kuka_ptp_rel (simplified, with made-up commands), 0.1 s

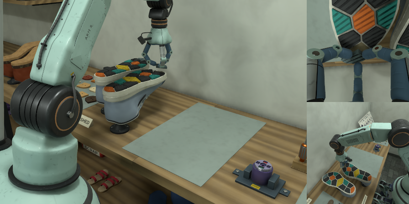R joints -20 22 82 -4 66 -40, 496 174 188, 0 0 -100, 49 87 0, 24, tips 0 -20 132, 16 9 132, -17 11 132. Torso joints 184. Base. Camera -301 -620 542, 63 66 -41, 72 -70 0

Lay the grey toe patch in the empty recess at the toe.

PTP_REL {A1 -0.20, A2 0.16, A3 0.19, A4 -0.05, A5 -0.33, A6 0.24}
GRIP(9.0)
